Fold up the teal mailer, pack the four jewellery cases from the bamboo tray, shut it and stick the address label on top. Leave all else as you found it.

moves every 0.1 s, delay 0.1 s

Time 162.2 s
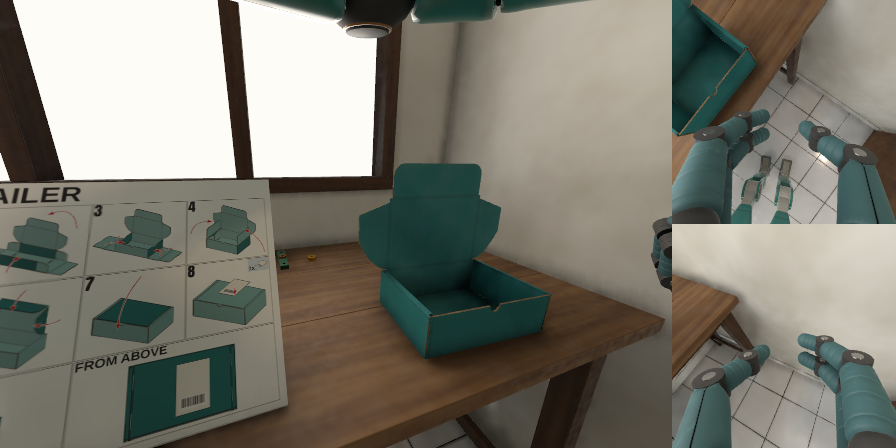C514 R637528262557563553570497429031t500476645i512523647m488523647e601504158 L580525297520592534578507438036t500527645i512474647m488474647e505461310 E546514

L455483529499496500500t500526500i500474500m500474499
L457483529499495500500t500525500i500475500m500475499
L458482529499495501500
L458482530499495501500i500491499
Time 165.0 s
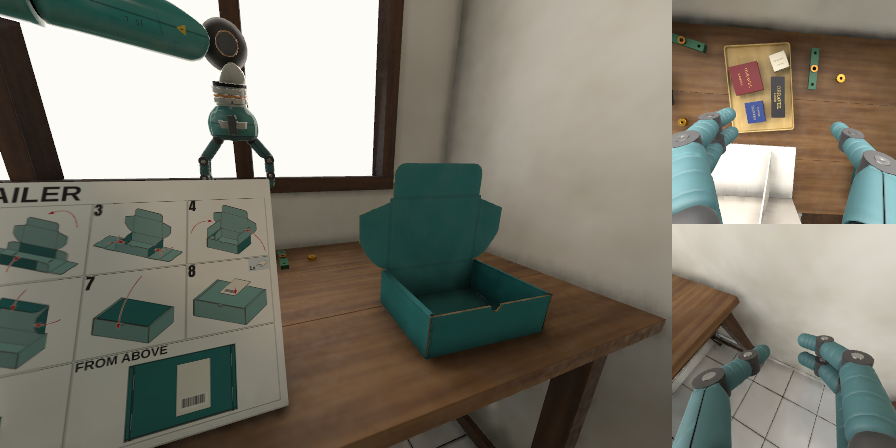C514 R637527262557563553570497429031t500476645i512523647m488523647e602504158 L443510378491596526594500535105t500562646i512440647m488440646e392450316 E546514

L457531512499494500500
L458532512500495500500
L458533512500495500500
L461533511500496500500
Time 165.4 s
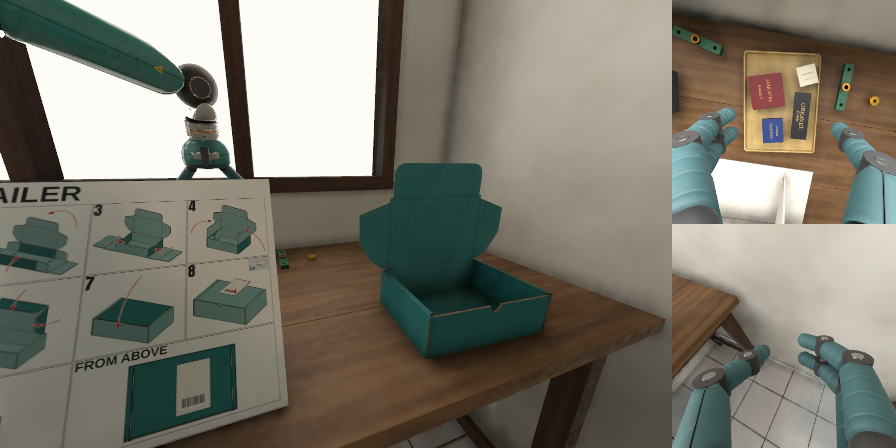C514 R637527262557563553570497429031t500476645i512523647m488523647e602504158 L424523383489596524590500543105t500562646i512440647m488440646e387450311 E546514

L463532510500496500500
L467530509500497500500
L473526508500498500500
L484515505
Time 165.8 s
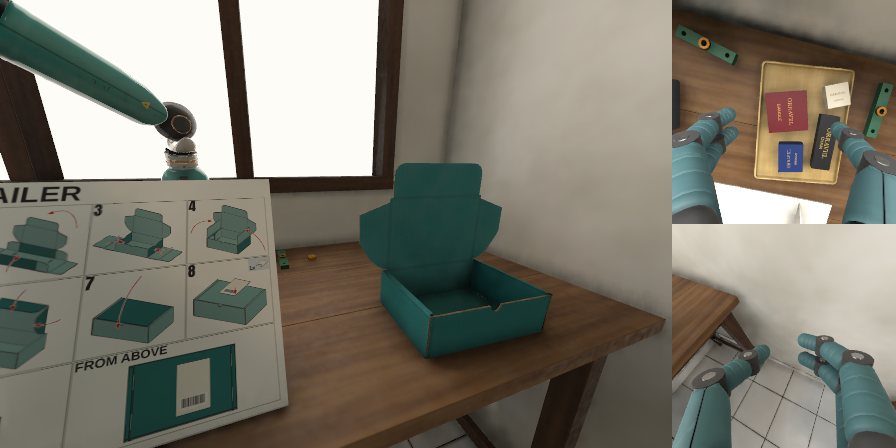C514 R637527262557563553570496429031t500476645i512523647m488523647e602504158 L409537387488597523588500547105t500562646i512440647m488440646e387451311 E546514

L495505502
hold
hold
hold
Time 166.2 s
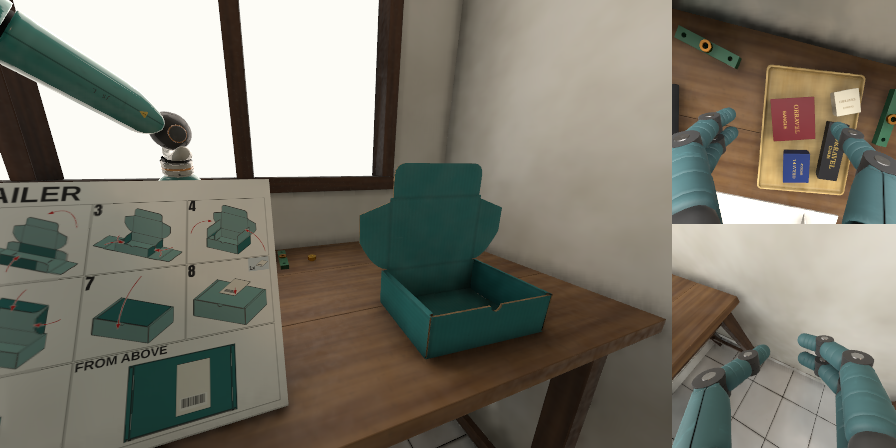C514 R637527262557563553570496429031t500476645i512523647m488523647e602504158 L406540388488597523588500548105t500562646i512440647m488440646e388451312 E546514

hold
L508512498501497500500t500498500i500501500m500501500
L515525496502494501500
L517530495502493502500t500495501i500504501m500504501
L515530496502494501500t500498500i500502500m500502500
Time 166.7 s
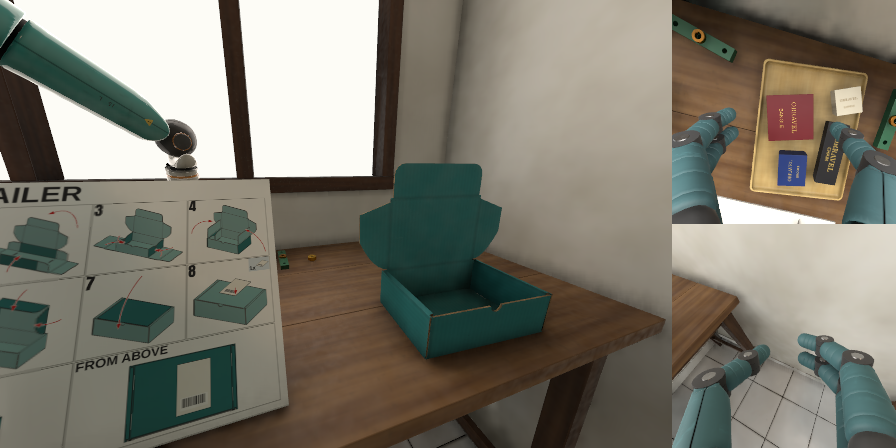C514 R637527262557563553570496429031t500476645i512523647m488523647e602504158 L409545388486596524586500552103t500561646i512440646m488441646e390453315 E546514

L509530498t500496501i500504501m500504501
L503531499500499500500t500491501i500507501m500508501
L500527500t500500499i500501500m500502500
L500521500t500497500i500504500m500504500e510506509
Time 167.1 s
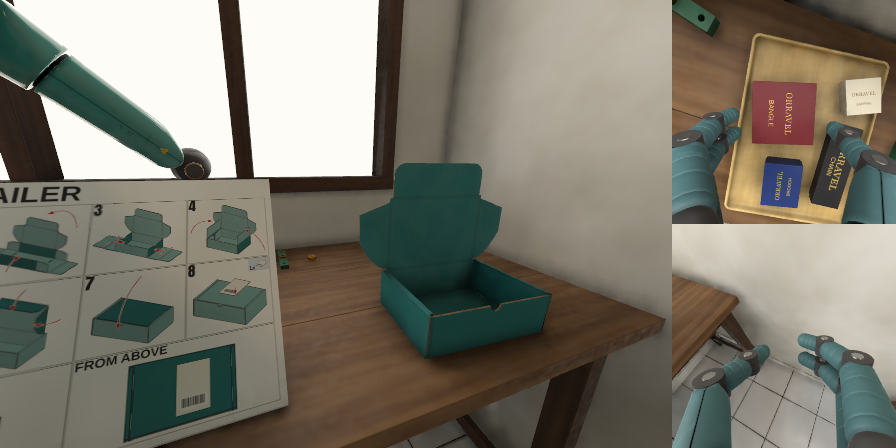C514 R637527262557563553570496429031t500476645i512523647m488523647e602504158 L414558387484596524583500556094t500555647i512444647m488445647e394457320 E546514

L499512500t500499499i500504499m500504499
L501504500t500491499i500510499m500510499
Lt500491499i500511499m500511499
Lt500498500i500499500m500501500
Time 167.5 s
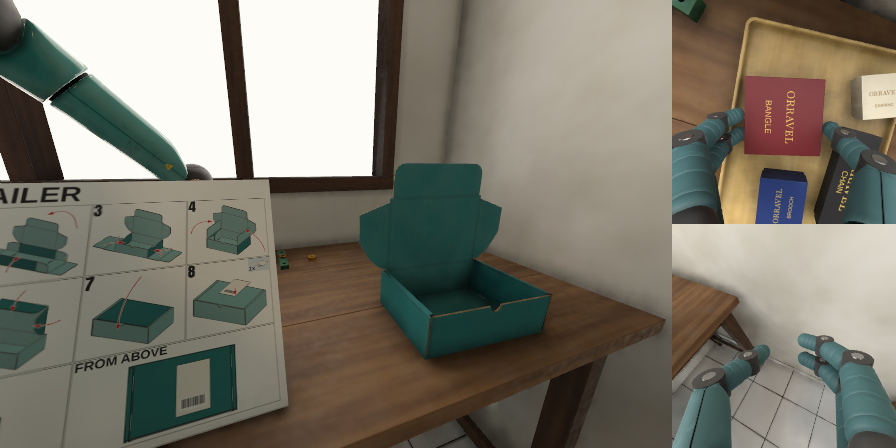C514 R637527262557563553570496428031t500476645i512523647m488523647e602504158 L413564386484596524583500556084t500551646i512450647m488451647e397459323 E546514

Lt500498500i500502500m500503500
Lt500492500i500506500m500507500
Lt500487500i500510500m500510500
L500496500
L500491500t500485500i500512500m500513500
L500484500
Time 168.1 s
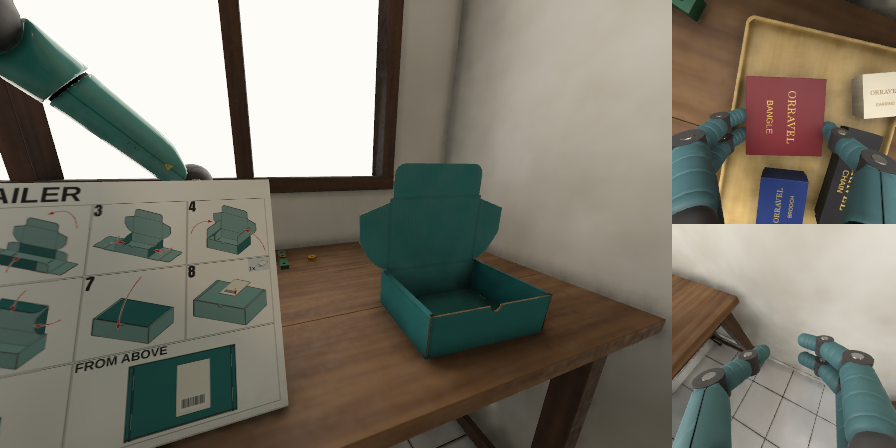C514 R637527262557563553570496429031t500476645i512523647m488523647e602504158 L414564386484596524583500556080t500550645i512453646m488453646e397458323 E546514

L502477500t500485499
L514469499
L526464496
L534460495500501500500
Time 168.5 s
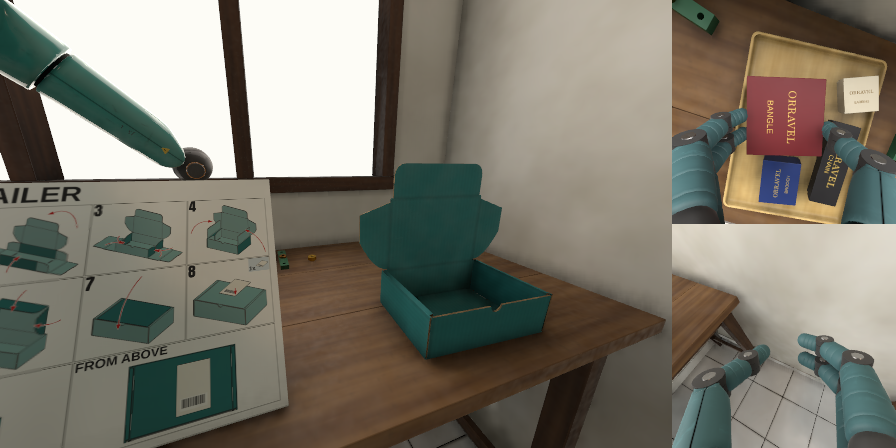C514 R637527262557563553570496429031t500476645i512523647m488523647e602504158 L416554386484596524583499556079t500549646i512454647m488454647e394455319 E546514

L537459494
L538460494500501500500
L539461494499502501500
L540462493499502501500
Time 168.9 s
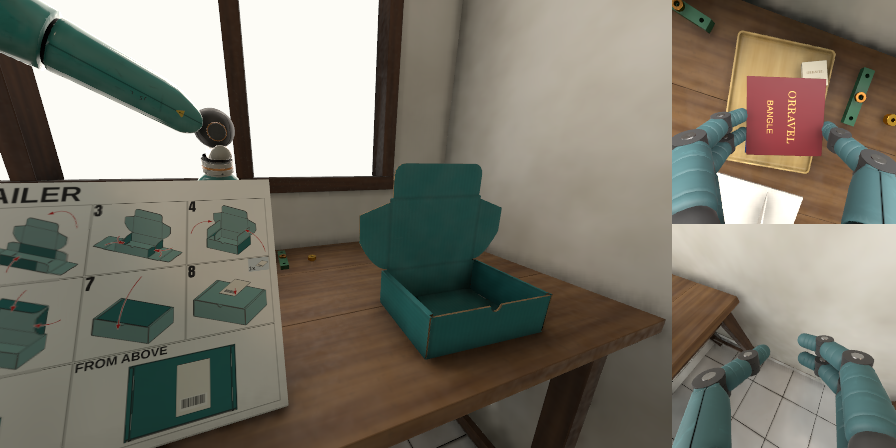C514 R637527262557563553570496428031t500476645i512523647m488523647e602504158 L432537384484596525583499555079t500549646i512453647m488454647e393453318 E546514

L542463492500502500500
L542464491500502500500
L543465490500502500500
L544468488500503500500e524494512
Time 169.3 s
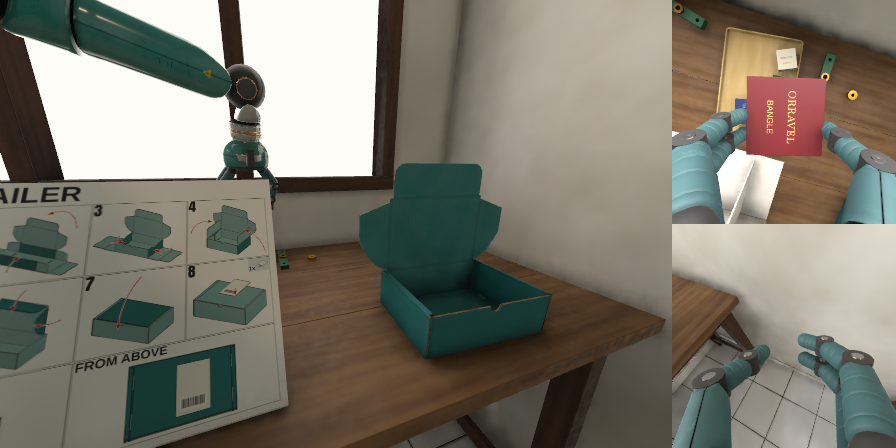C514 R637527262557563553570496428031t500476645i512523647m488523647e602504158 L449520380485596525585500553079t500549646i512453647m488454647e399452322 E546514

L544470486500503500500e525492512
L544472483500503500500e526493512
L545475479500504500500e527493511
L544479475500504500500e529493510
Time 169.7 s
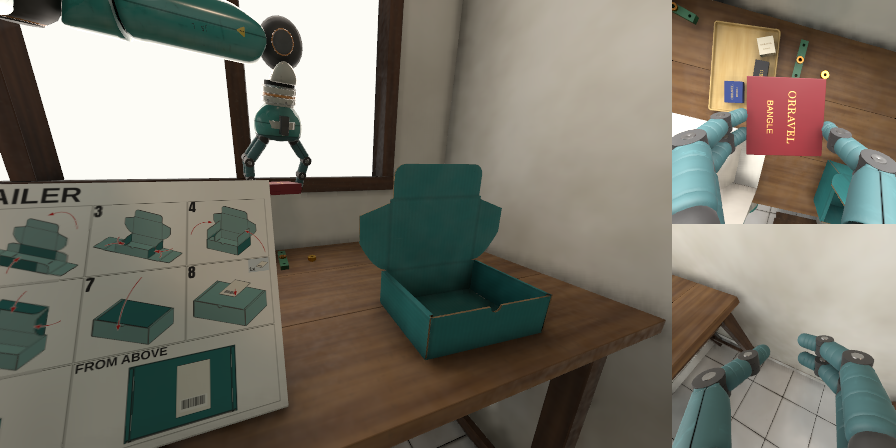C514 R637528262557563553570496428031t500476645i512523647m488523647e601504158 L469507374486596526587500549079t500549646i512453647m488454647e410449328 E546514

L544482472500504500500e529491508
L543488468499505500500
L542493465500505500500
L540499462500505500500
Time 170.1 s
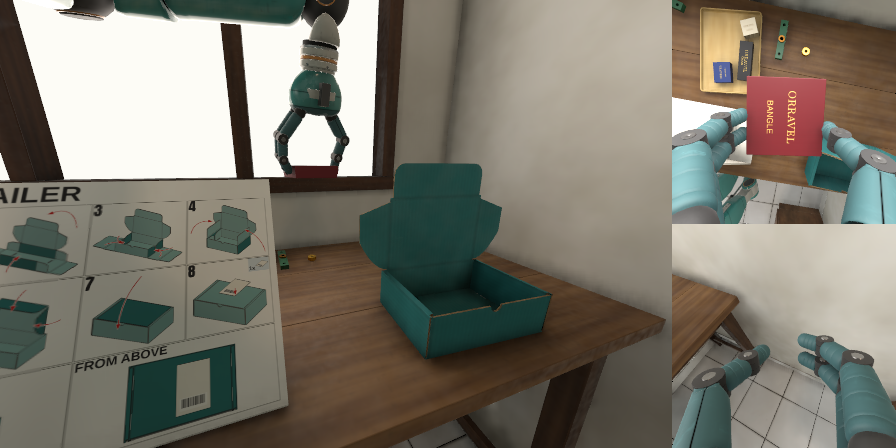C514 R637527262557563553570496428031t500476645i512523647m488523647e602504158 L488499362487596527590500543079t500549646i512453647m488454647e423446331 E546514

L539505463500505500500
L540511464499505500500
L541517467499505500500e540500503
L542523473500505500500e543503501
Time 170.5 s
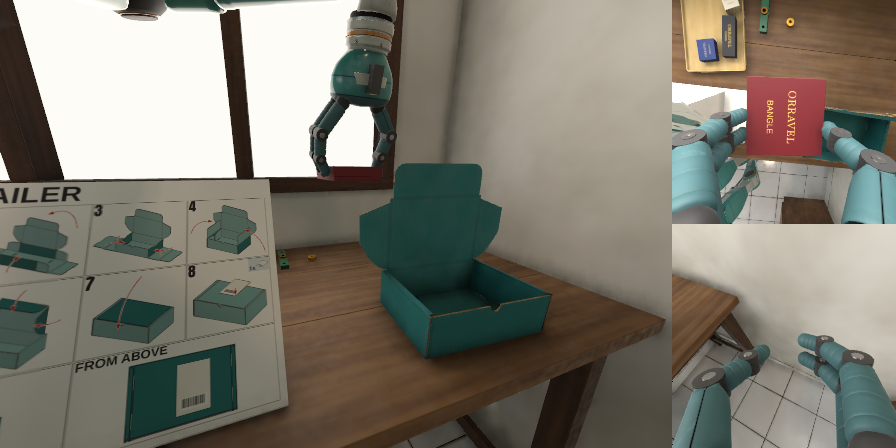C514 R637527262557563553570496428031t500476645i512523647m488523647e602504158 L506501346489596528593500536079t500549646i512453647m488454647e438445334 E546514

L543527480500504500500e544508500
L545529489500503499500
L545533497500503499500
L545533503500503499500
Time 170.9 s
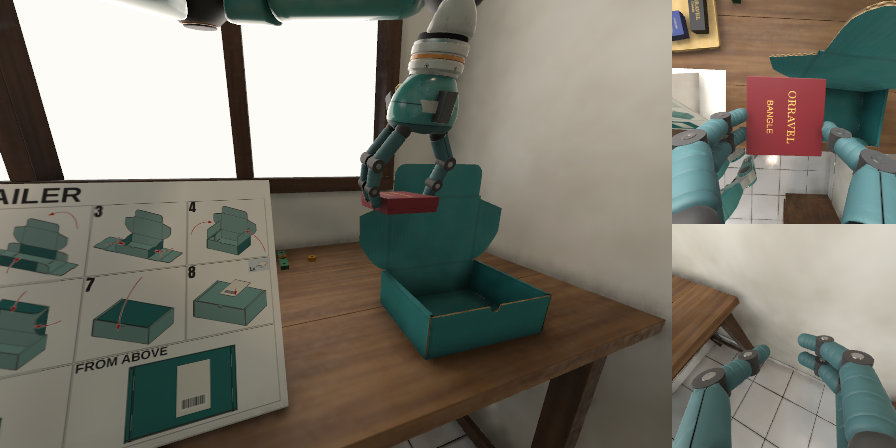C514 R637528262557563553570496428031t500476645i512523647m488523647e601504158 L525512337491596528595500530079t500549646i512453647m488454647e458448334 E546514

L544532508
L543532513500502500500
L543531517
L541530519501502499500
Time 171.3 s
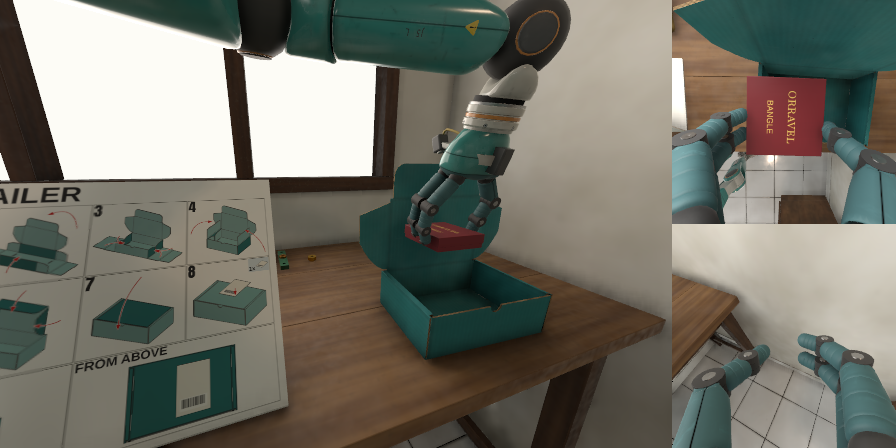C514 R637527262557563553570496428031t500476645i512523647m488523647e601504158 L545526340491596528596501527079t500549646i512453647m488454647e476458331 E546514

L537527520
L533523520
L528520517500501499500
L517511511
